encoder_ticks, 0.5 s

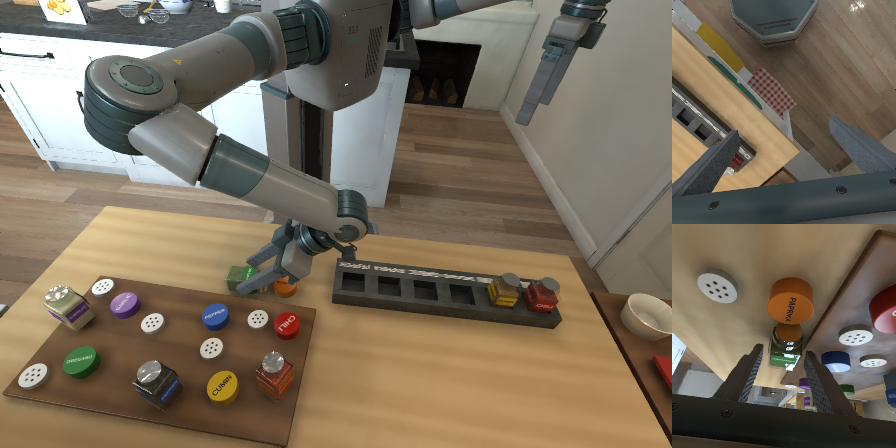R joints 105 73 -134 116 -94 107 8, 311 -570 42, -58 -42 -70, 59 -81 0, 59. L joints 112 12 -90 86 -69 96 -105, 587 -17 318, 0 0 -100, 0 100 0, 128. Torso joints 618. Base. Camera 704 -799 593, -45 58 -68, 75 65 5
3242,2874,527,3368,981,3263,2135,59,3319,2188,1027,3026,1261,3143,852,128,618,0,0,2048

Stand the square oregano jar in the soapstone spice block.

3226,2870,526,3362,973,3243,2134,59,3319,2188,1027,3026,1261,3143,852,128,618,0,0,2048
